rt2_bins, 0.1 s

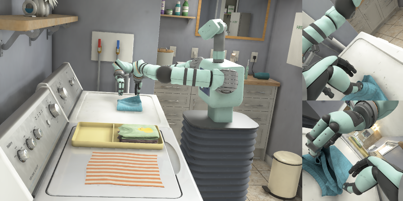R 545 -208 51, 0 24 -97, 1 97 24, 26, tips 13 20 104, 17 59 106, 3 59 105. L 441 -206 53, 0 5 -100, -1 100 5, 26, tips 13 -20 104, 18 -58 105, 3 -59 105. Base. Camera 676 1701 529, -16 -95 -26, -99 14 8

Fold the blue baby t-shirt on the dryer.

0 127 129 134 122 130 127 173 128 128 128 128 128 128 128 128 128 127 136 137 126 127 133 171 128 128 128 128 128 128 128 128 128 128 128 128
